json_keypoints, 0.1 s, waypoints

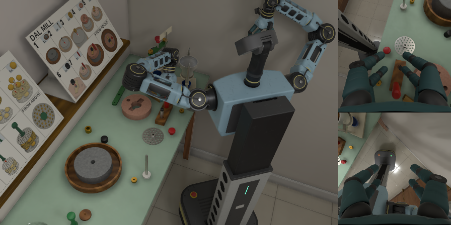R 342 -182 421, 0 1 -100, 9 -100 -1, 65, tips 19 -41 131, 19 41 131, -19 40 131, -19 -41 131. L 277 300 182, -52 20 -83, 38 93 -2, 35, tips 18 24 131, 19 -28 131, -19 -24 131, -19 24 131. Base. Camera -866 666 1386, 64 -22 -73, -27 -96 4
{"right": {"points": [341.7, -182.6, 540.7, 338.3, -139.5, 420.9, 345.8, -224.1, 420.4], "thumb": [18.6, -40.5, 130.9], "index": [18.6, 40.6, 130.9], "middle": [-18.6, 40.4, 130.6], "ring": [-18.6, -40.7, 130.7]}, "left": {"points": [339.6, 275.8, 281.9, 287.1, 325.1, 182.0, 266.1, 273.9, 183.0], "thumb": [18.4, 23.7, 131.2], "index": [18.6, -27.9, 131.5], "middle": [-18.6, -23.7, 131.2], "ring": [-18.6, 23.7, 131.1]}, "base": [0.0, 0.0, 0.000]}

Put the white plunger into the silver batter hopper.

{"right": {"points": [342.0, -181.8, 540.7, 338.6, -138.9, 420.9, 346.1, -223.8, 420.5], "thumb": [18.6, -40.7, 130.9], "index": [18.6, 40.8, 130.9], "middle": [-18.6, 40.2, 130.6], "ring": [-18.6, -40.1, 130.8]}, "left": {"points": [332.7, 339.6, 241.5, 249.6, 351.4, 152.2, 256.8, 302.4, 152.7], "thumb": [18.4, 24.5, 131.0], "index": [18.6, -23.7, 131.5], "middle": [-18.6, -24.3, 131.1], "ring": [-18.6, 24.4, 131.0]}, "base": [0.0, -0.1, 0.000]}
